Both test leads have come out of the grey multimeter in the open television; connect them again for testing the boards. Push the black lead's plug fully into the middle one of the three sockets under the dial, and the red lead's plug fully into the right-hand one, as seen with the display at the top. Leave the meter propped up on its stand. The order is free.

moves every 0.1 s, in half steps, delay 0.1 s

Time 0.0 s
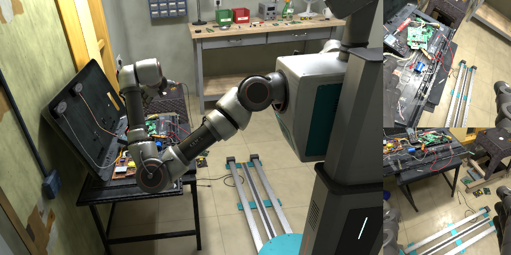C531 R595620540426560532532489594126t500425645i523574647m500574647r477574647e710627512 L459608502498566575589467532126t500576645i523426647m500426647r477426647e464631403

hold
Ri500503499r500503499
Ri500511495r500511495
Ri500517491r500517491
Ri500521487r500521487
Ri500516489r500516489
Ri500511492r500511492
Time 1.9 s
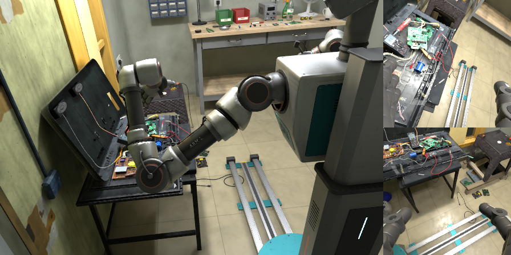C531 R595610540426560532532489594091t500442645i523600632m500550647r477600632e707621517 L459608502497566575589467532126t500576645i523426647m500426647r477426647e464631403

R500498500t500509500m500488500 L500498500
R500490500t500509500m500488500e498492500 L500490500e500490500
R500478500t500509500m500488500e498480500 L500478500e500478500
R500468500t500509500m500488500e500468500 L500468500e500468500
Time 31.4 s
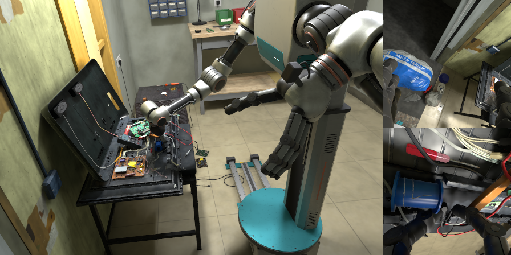C531 R447695547510594533454475585013t500484645i523602629m500515647r477602629e518617557 L522567351425566494464467587126t500576645i523426647m500426647r477426647e621591361

hold
hold
Rt500501500m500499500
Rt500505500m500495500
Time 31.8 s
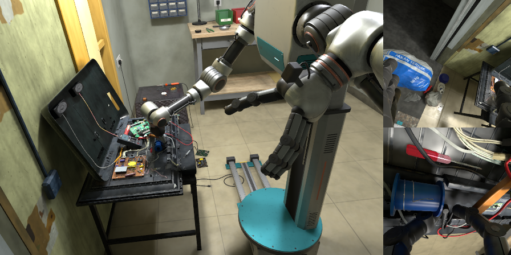C531 R447695547509594533454475585013t500484645i523602629m500515647r477602629e518617556 L522567351425566494464467587126t500576645i523426647m500426647r477426647e621591361

Rm500495500
Rt500505500m500495500
Rt500501500m500499499
Rt500504498i500499501m500491496r500499501
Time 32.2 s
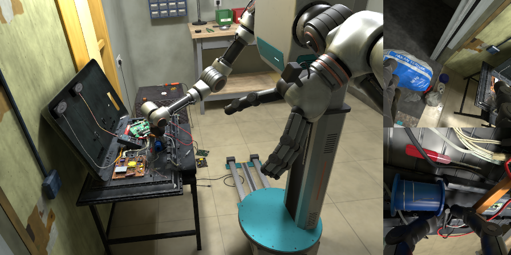C531 R447695547509594533454475585006t500487645i523602629m500512647r477602629e518617556 L522567351425566494464467587126t500576645i523426647m500426647r477426647e621591361

Rt500509497i500495504m500485494r500497503
Rt500511495i500494505m500482492r500494505
Ri500494505r500494505
Ri500494505r500494505
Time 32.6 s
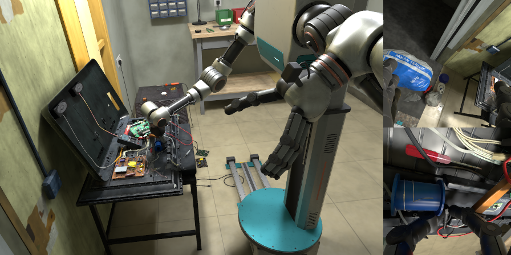C531 R447695547509594533454475585003t500488645i523599632m500509646r477598632e518617556 L522567351425566494464467587126t500576645i523426647m500426647r477426647e621591361

Ri500494505r500494505
Ri500494505r500493505
Ri500493505r500493504
Rr500493504
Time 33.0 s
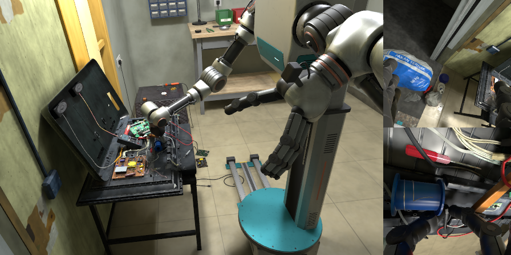C531 R447695547509594533454475585003t500488645i523596635m500509646r477591638e518617556 L522567351425566494464467587126t500576645i523426647m500426647r477426647e621591361

R502498500498500498500r500493504
R502494500i500493505r500493504
R502492502r500493504
R502490502i500493504
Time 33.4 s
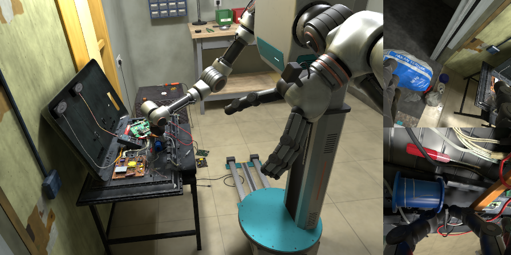C531 R447694547510594533454475585003t500488644i523593637m500509646r477583643e518617557 L522567351425566494464467587126t500576645i523426647m500426647r477426647e621591361

R502484502i500493504r500496501
R501478504i500494503
R499476506i500494503r500499500
R495476505i500494503
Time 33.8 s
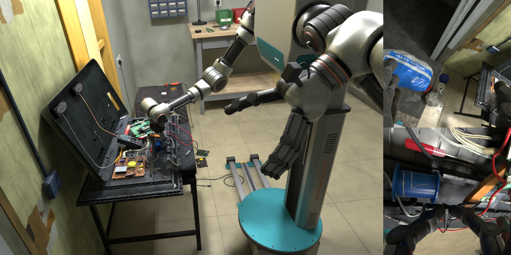C531 R448690548510594532453476585003t500489644i523585642m500509646r477577645e519618559 L522567351425566494464467587126t500576645i523426647m500426647r477426647e621591361

R487474504i500494503
R479472505
R477472504
R479478505
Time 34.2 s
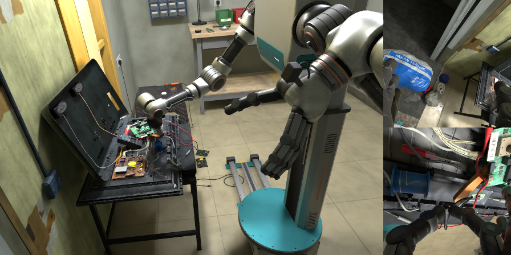C531 R445684549510594532453476585003t500489644i523579645m500509646r477578645e518617560 L522567351425566494464467587126t500576645i523426647m500426647r477426647e621591361

R485486504
R496494501
hold
hold
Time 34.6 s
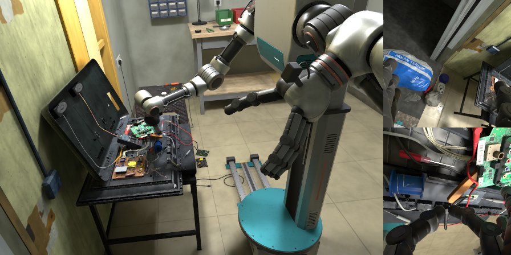C531 R442682549510594532453476585003t500489644i523578645m500509646r477578645e515615559 L522567351425566494464467587126t500576645i523426647m500426647r477426647e621591361

R488498498498492514500
R474496496494484525500e525522536
R474494496491480529500e528522543
R474494496491480529500
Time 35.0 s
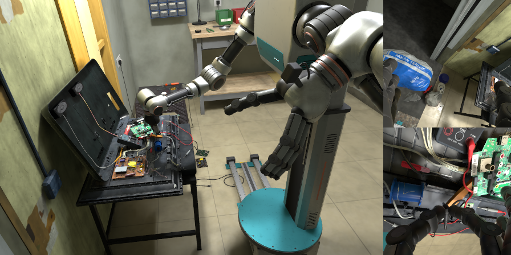C531 R438681548496595530450472582003t500489644i523578645m500509646r477578645e518618563 L522567351425566494464467587126t500576645i523426647m500426647r477426647e621591361

R472496498491480531500
R472498498491480531500
R472496496491480529500
R472496496491480529500
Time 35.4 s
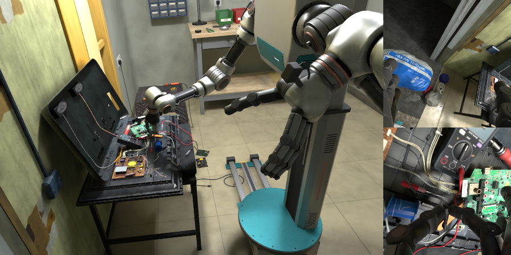C531 R432680547470593521445465576003t500489644i523578645m500509646r477578645e524622571 L522567351425566494464467587126t500576645i523426647m500426647r477426647e621591361

R472498498491480531500
R472500498491480531500
R474508500494482527500
R478518499495486521500
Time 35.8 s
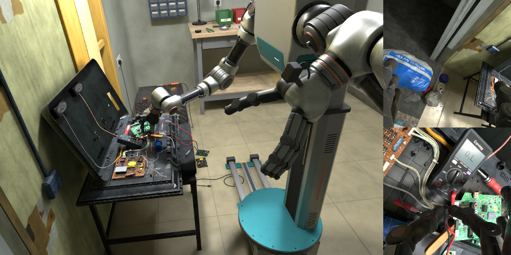C531 R425679546448585510442457570003t500489644i523578645m500509646r477578645e530624578 L522567351425566494464467587126t500576645i523426647m500426647r477426647e621591361

R482526499495490517500
R486526502496492514500
R494516501
hold
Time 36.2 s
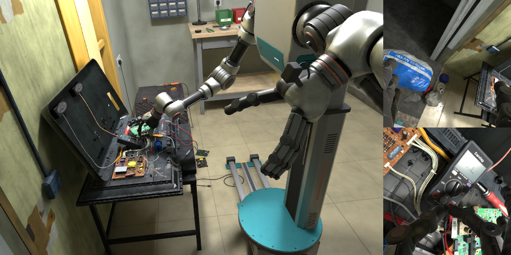C531 R421684546439579503443453567003t500489644i523578645m500509646r477578645e532625580 L522567351425566494464467587126t500576645i523426647m500426647r477426647e621591361

R500502500
hold
R500502500498500502500
R498508500495506507500e506504499
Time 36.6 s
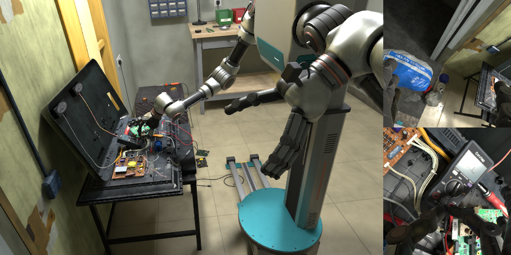C531 R421684546438579503443453567003t500489644i523578645m500509646r477578645e532625580 L522567351425566494464467587126t500576645i523426647m500426647r477426647e621591361

R494512501492512513500
R494512499493510509500
R496510499497506506500
R496508499
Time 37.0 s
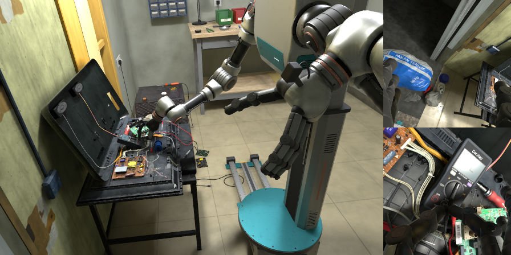C531 R420686546434575503450453573003t500489644i523578645m500509646r477578645e534626578 L522567351425566494464467587126t500576645i523426647m500426647r477426647e621591361

R496508499
R494508501
R494508501
hold
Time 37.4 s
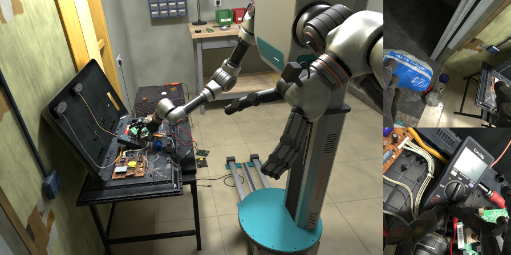C531 R419688546433574504451452573003t500489644i523578645m500509646r477578645e533626576 L522567351425566494464467587126t500576645i523426647m500426647r477426647e621591361

hold
hold
R500502500
R498504500
R498504500
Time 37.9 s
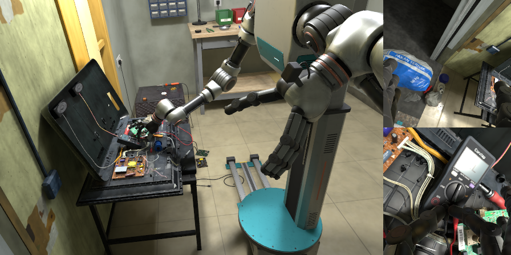C531 R418689546433574504451452573003t500489644i523578645m500509646r477578645e533626576 L522567351425566494464467587126t500576645i523426647m500426647r477426647e621591361

R500504500
R500506500
R498508502
hold
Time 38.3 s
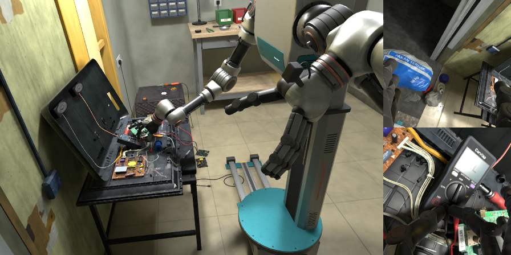C531 R418689546433574504451452573003t500489644i523578645m500509646r477578645e533626576 L523567351425566494464467587126t500576645i523426647m500426647r477426647e621591361

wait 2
R500504502
R500502500
R500500500
R500498500
hold
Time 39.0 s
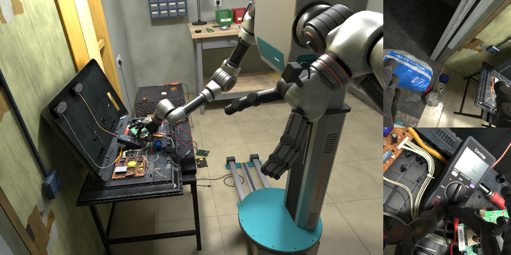C531 R418689546433574504451452573003t500489644i523578645m500509646r477578645e533626576 L522567351425566494464467587126t500576645i523426647m500426647r477426647e621591361

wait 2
Rt500505498m500492497
Rt500501500m500499500
Rt500499500m500501500
Rt500499500m500501500
Rt500498499m500502499
hold
Rt500498500m500502500
Rm500501500
R502500500i500508496m500502500r500508496
Ri500514492r500514493
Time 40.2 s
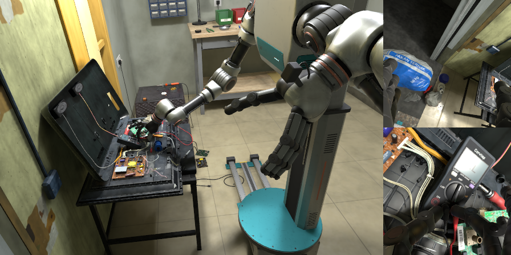C531 R418689546433574504451452573010t500485644i523578645m500513646r477578645e533626576 L522567351425566494464467587126t500576645i523426647m500426647r477426647e621591361

R504496499i500519488r500514492
R508488499i500513491r500513491
R514482500i500511492r500512491
R518478501t500499500i500507495
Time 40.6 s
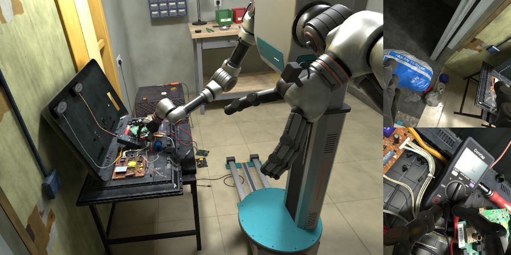C531 R420687546433574504451452573011t500485645i523595635m500514646r477593637e534626577 L522567351425566494464467587126t500576645i523426647m500426647r477426647e621591361

R526476502r500506496
R534472503e528506531
R536472504i500501499
R528476502i500502498r500501499
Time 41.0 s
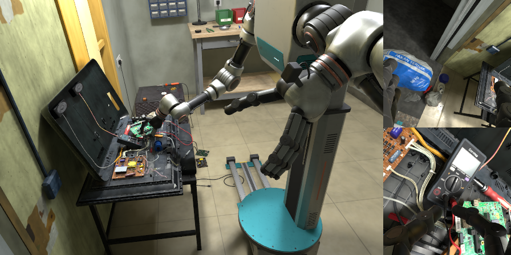C531 R425682546433574504451452573012t500484645i523601631m500514646r477602630e539628582 L522567351425566494464467587126t500576645i523426647m500426647r477426647e621591361

R518486503
R508494499
hold
hold
